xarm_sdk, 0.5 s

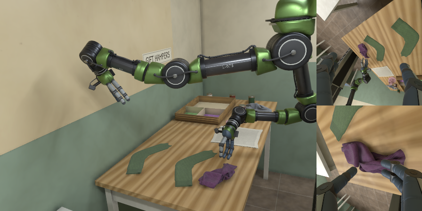R 345 45 866, 9 51 -86, -16 -84 -52, 50, tips 0 -34 145, 12 33 147, -12 33 147. L 717 334 1217, -42 -22 -88, 76 -61 -21, 126, tips 0 75 145, 12 -74 146, -12 -74 146. Base. Camera 39 1169 1500, 49 -82 -29, -87 -48 -8
right.set_servo_cartesian([345.0, 45.1, 866.2, -148.8, 0.2, -10.9])
right.set_gripper_position(338)
right.move_thumb(0.0, -34.4, 145.4)
right.move_index(11.5, 32.7, 146.9)
right.move_middle(-11.5, 33.0, 146.9)
left.set_servo_cartesian([716.9, 333.6, 1216.6, -166.7, 25.3, 57.0])
left.set_gripper_position(850)
left.move_thumb(0.0, 75.4, 145.1)
left.move_index(11.5, -74.4, 146.4)
left.move_middle(-11.5, -73.7, 146.3)
base.move(0.0, 0.0, 0.0)

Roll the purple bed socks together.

right.set_servo_cartesian([349.5, 68.7, 884.2, -169.1, -0.1, -11.2])
right.set_gripper_position(339)
right.move_thumb(0.0, -34.5, 145.4)
right.move_index(11.5, 32.7, 146.8)
right.move_middle(-11.5, 33.1, 146.9)
left.set_servo_cartesian([717.0, 333.7, 1216.6, -166.7, 25.3, 56.9])
left.move_thumb(0.0, 75.0, 145.1)
left.move_index(11.5, -74.3, 146.5)
base.move(0.0, -0.1, 0.0)
